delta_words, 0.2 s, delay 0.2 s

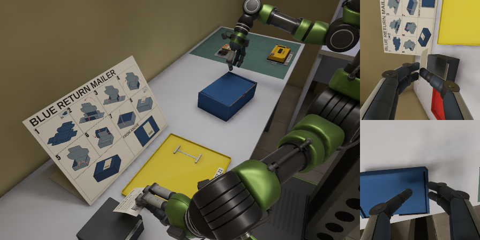R 248 533 977, 0 100 1, 65 -1 76, 30, tips 0 -24 145, 12 23 147, -12 23 147. L -67 478 275, -73 45 52, 38 89 -25, 0, tips 0 6 144, 12 -7 146, -12 -7 146. Base. Camera 667, 1 66 75, 100 -1 0

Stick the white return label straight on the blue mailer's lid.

R right 0 open 1t500500500i500500500m500500500 L right 65 up 26 away 124 tipaway 1 cw 15 tipright 2t500491496i500508497m500508497 B500500500
